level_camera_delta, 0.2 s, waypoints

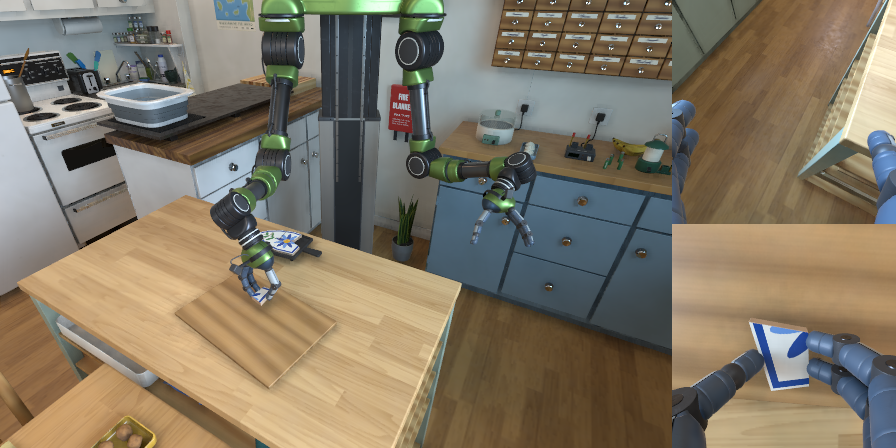R -199 683 752, 0 100 -8, -87 4 49, 31, tips 0 -24 145, 12 25 146, -12 24 146. L 467 604 879, -5 66 -75, -99 5 11, 126, tips 0 75 145, 12 -74 147, -12 -74 147. Base. Camera 1591, 0 53 85, 100 0 0

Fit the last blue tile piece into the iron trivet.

R512475536461501500485t500513496i500490497m500489497 L500500501500500500500 B500500500
